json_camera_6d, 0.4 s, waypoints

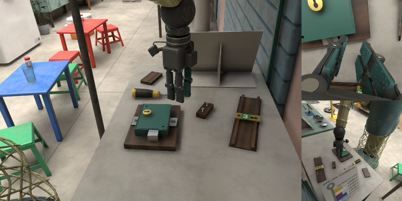R 83 -24 767, 7 85 52, 59 -46 67, 27. Camera 1276, -8 -85 -52
{"arm": {"position": [0.083, -0.024, 0.767], "rotation": [-0.805, -0.258, 0.534, 0.589, -0.455, 0.668], "gripper": 0.027}}

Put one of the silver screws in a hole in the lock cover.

{"arm": {"position": [0.176, -0.039, 0.793], "rotation": [-0.836, -0.234, 0.497, 0.544, -0.472, 0.694], "gripper": 0.024}}
